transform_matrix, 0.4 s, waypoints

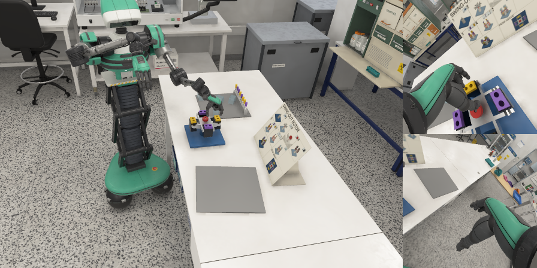R 556 -44 454, 0 0 -100, 100 0 0, 96, tips 15 -12 123, 21 106 124, 4 106 125, -13 107 122, -28 104 102. L 599 350 184, 3 -1 -100, -26 -97 1, 42, tips 15 -8 124, 15 -87 126, 6 -44 75, -10 -40 66, -22 -39 59. Base. Camera 1930 -483 1245, -69 39 -61, 46 89 5
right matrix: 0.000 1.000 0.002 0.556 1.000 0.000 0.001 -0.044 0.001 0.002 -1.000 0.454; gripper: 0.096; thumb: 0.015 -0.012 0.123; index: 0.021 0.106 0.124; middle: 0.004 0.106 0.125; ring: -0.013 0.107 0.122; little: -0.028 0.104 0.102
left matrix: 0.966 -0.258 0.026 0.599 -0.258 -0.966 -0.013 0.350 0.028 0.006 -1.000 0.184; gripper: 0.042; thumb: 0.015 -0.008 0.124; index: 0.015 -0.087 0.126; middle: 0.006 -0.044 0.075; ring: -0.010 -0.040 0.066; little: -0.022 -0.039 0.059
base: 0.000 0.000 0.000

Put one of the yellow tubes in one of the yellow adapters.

right matrix: 0.000 1.000 0.003 0.556 1.000 0.000 0.000 -0.044 0.000 0.003 -1.000 0.454
left matrix: 0.964 -0.267 0.015 0.548 -0.267 -0.964 -0.009 0.437 0.017 0.005 -1.000 0.171; gripper: 0.028; thumb: 0.016 -0.020 0.124; index: 0.016 -0.074 0.125; middle: 0.006 -0.044 0.074; ring: -0.010 -0.040 0.065; little: -0.021 -0.039 0.058
